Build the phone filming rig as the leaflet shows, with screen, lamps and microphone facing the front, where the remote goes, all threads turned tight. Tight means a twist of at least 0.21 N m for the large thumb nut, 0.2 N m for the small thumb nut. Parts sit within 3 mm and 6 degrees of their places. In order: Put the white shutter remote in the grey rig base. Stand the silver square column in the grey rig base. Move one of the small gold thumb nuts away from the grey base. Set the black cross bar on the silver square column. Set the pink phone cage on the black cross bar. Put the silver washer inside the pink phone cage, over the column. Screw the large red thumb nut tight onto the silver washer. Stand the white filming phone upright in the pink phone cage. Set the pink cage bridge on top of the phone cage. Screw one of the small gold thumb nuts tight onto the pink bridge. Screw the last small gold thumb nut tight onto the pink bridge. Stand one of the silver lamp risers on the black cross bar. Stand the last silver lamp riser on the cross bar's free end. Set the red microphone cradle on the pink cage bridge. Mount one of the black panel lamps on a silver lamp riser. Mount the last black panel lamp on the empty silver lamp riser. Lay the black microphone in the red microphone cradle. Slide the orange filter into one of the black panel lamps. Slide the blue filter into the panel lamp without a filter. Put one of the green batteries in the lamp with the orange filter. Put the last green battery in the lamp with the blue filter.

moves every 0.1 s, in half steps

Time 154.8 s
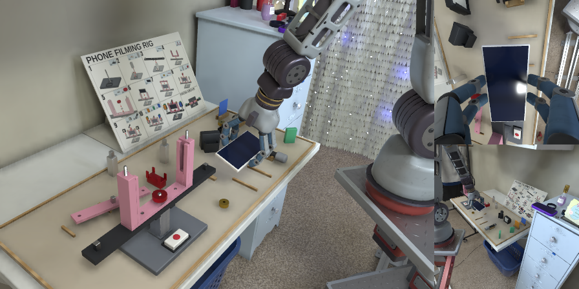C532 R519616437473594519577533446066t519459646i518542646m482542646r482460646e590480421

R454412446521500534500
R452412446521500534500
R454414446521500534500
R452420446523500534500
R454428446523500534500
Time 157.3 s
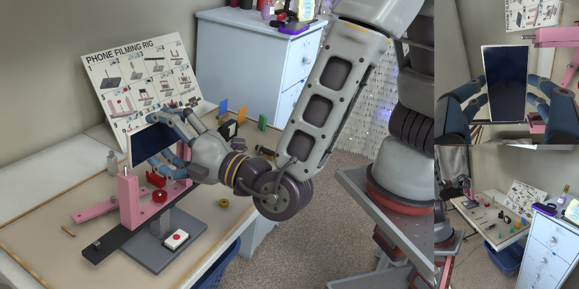C532 R475585390418500557500600499066t519459646i518542646m482542646r482460646e561501380

R500506500
R500510500
R500510500
R500508500
R500504500
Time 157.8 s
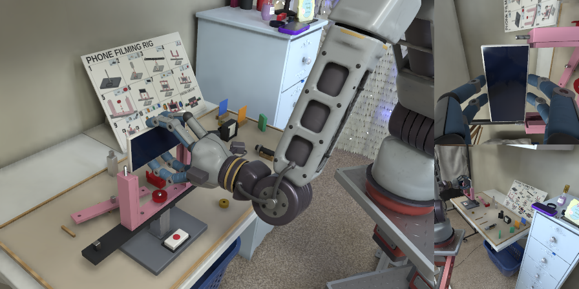C532 R475587390418500557500600499066t519459646i518542646m482542646r482460646e560502379

R500502500
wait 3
R502498498
R502498498502500500500
hold
hold
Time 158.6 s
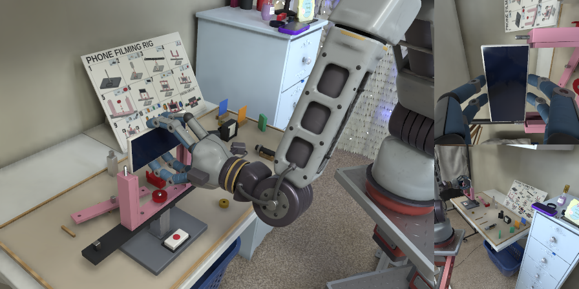C532 R475587390418500557500600500066t519459646i518542646m482542646r482460646e560502378

hold
hold
R500500500498500500500
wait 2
R498500500
hold
R498504500
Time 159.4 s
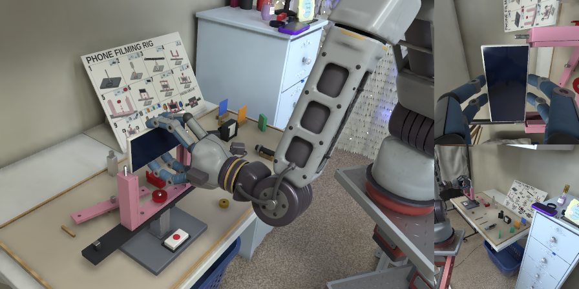C532 R475587390418500557500600499066t519459646i518542646m482542646r482460646e560502379

R500506500
R500506500
hold
R500502498
hold
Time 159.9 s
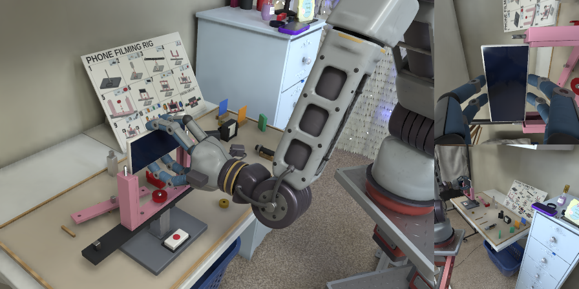C532 R475589390418500557500600499066t519459646i518542646m482542646r482460646e559503378

R500500500
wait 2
R500504500
R502512500
R502528502
R502540502
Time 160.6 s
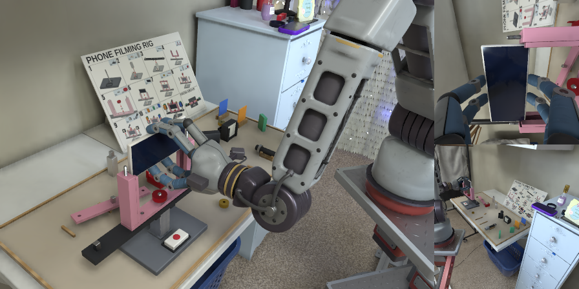C532 R475590390418500557500600499066t519459646i518542646m482542646r482460646e558505377

R500550500
R500550500
R500548500
R500540500
R500526500
